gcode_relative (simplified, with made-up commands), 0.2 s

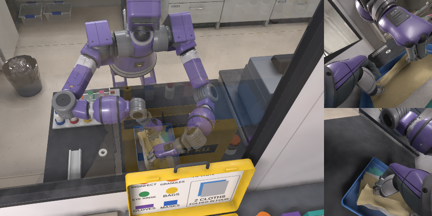R 405 -38 53, -3 -24 -97, 12 96 -24, 0, tips 16 41 125, 22 50 126, 5 47 126, -12 47 121. L 547 -42 57, -3 -25 -97, 12 96 -25, 28, tips 15 -26 125, 21 -68 125, 4 -68 125, -13 -69 122. Base. Camera 1152 -252 1169, -61 22 -76, 28 96 5

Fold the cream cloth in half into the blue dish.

T1 G91 G1 X0.1 Y0.5 Z0.5
T2 G91 G1 X-0.1 Y1.6 Z-1.5 A0.0 B0.0 C0.0 S27.3
